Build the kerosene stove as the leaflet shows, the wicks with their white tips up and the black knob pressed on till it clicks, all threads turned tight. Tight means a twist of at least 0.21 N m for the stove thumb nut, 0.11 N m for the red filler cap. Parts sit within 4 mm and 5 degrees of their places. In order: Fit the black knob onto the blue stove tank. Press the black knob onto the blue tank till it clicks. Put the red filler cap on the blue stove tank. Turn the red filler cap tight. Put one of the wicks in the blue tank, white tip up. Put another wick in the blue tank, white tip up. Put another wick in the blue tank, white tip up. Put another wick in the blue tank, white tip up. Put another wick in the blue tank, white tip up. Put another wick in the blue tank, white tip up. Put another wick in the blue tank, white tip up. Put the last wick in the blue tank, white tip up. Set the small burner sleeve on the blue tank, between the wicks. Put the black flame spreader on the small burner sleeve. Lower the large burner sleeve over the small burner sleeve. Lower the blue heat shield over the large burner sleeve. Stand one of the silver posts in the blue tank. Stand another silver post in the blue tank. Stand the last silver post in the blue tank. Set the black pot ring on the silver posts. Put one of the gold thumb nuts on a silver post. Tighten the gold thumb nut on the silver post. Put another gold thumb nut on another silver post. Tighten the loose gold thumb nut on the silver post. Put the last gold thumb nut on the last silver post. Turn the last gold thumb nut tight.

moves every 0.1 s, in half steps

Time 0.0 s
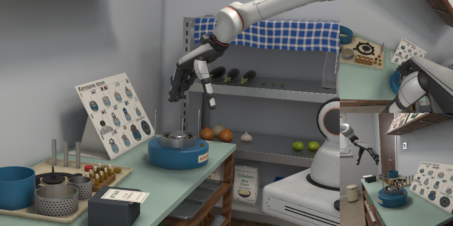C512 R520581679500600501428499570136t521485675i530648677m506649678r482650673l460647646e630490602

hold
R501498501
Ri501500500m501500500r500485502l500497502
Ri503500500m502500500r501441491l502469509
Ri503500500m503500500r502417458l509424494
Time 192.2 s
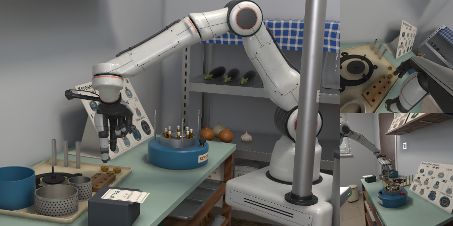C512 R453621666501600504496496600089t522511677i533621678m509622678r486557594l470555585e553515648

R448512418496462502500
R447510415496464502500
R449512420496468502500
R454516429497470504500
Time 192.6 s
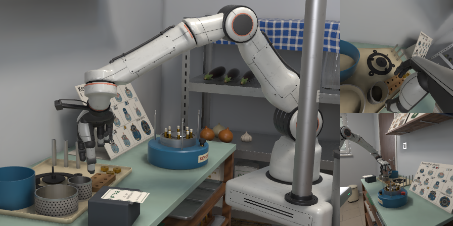C512 R441625648501600503470497595090t522511677i533621678m509622678r486557594l470555585e548519642

R465520448497478504500
R480520470497486504500
R491516487
R499506498498498501500
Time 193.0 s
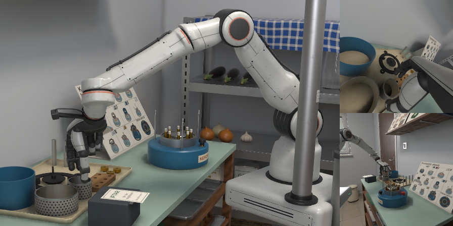C512 R437629641500600502461498592090t522511677i533621678m509622678r486557594l470555585e545522639

hold
hold
hold
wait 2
R504498503
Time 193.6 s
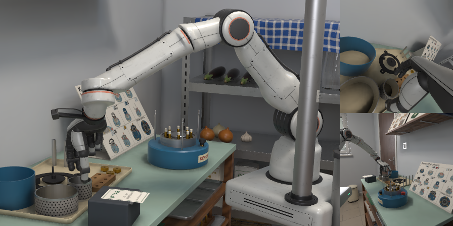C512 R437629642500600502461498592090t522511677i533621678m509622678r486557594l470555585e545522639

hold
hold
R500500500
R501514502
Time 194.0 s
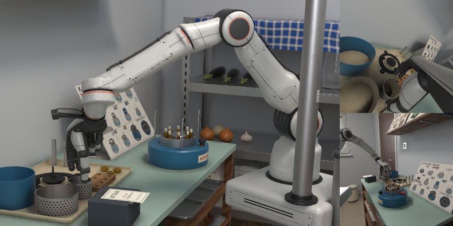C512 R437629642499600502461498592090t522511677i533621678m509622678r486557594l470555585e545522639

R501528502
R501532502
R501524502
R501512502499500503500
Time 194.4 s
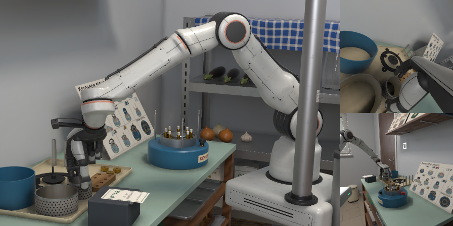C512 R437636642500600502461498592090t522511677i533621678m509622678r486557594l470555585e543524639

hold
R503498501
hold
Rt500503500i500498500m500497500
R502500499t500509500i500492500m500492500
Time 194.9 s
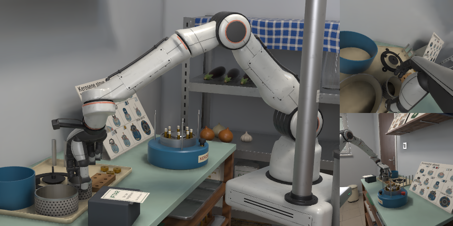C512 R437636642499600502461498592087t522512677i533620678m509620678r486557594l470555585e543524639

R502502499t500512500i500488500m500488500
Rt500511500i500488500m500488500
Rt500510500i500489500m500489500
R503498501t500497500i500495500m499500500
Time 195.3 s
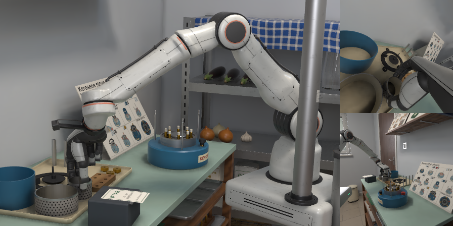C512 R437637642499600502461498592065t522522677i533607678m509608678r486557594l470555585e543524639

Rt500502500i500500499m500499500
Rt500509499i500498499m500497499r500500497l500501497
Rt501516498i500496499m500493498r500500496l501500496
Ri499494499r500500496l501501496
Rt501516498i499492499m500491498r500500496l501501496
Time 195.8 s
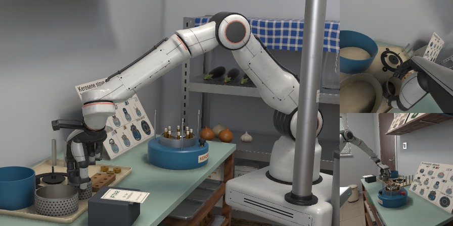C512 R437637642499600501461498592064t522523677i534608678m509608678r486557590l470556581e543524639

Rr500500496l501501496
Rr500501496
R503494501r500501496l500501497
R503482501r499501496l500501497
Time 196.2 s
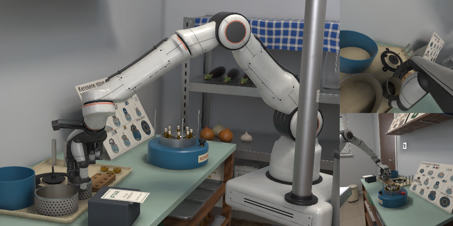C512 R437637642499600502461498592063t522523677i534607678m509608678r486558585l470557577e543524639

R507468505
R518460522r499501497l500501497
R532458542
R546462562499500498500
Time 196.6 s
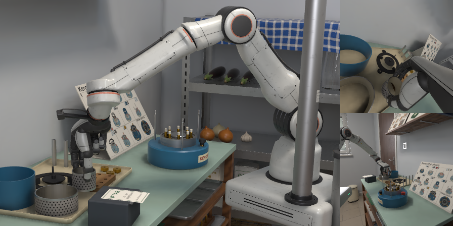C512 R440629647499600502461498592063t522523677i534607678m509608678r486558581l469558573e549519642

R558466576r500502498l500501499
R562470579
R562470581
R562470579
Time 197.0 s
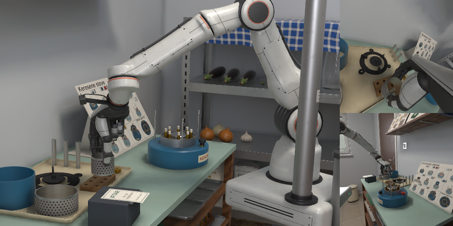C512 R453623664499600501461499592063t522523677i534607678m509608678r486560580l469559572e562510650

R562470579502502499500
R562472579
R562472581
R562470581
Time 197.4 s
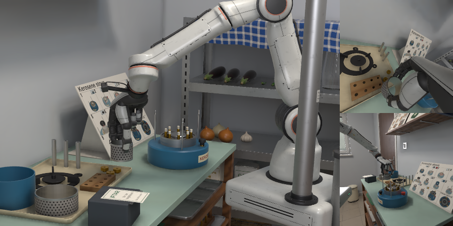C512 R466617682499600501461499592063t522523677i534607678m509608678r486560579l469559572e577504655

R563470582
R562470581
R559472578
R560470580
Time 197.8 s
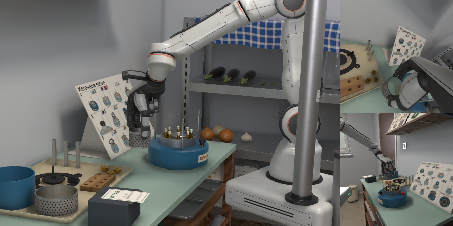C512 R480610700499600501461499592063t522523677i534607678m509608678r486560579l469559572e591502657

R562470581
R562470581
R562472581
R559472578
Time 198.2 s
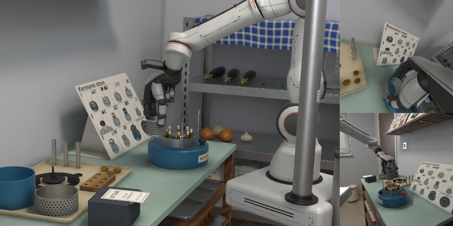C512 R493604717499600501461499592063t522523677i534607678m509608678r486560579l469559572e601501655

R562470581
R562472581
R558480576
R549496567
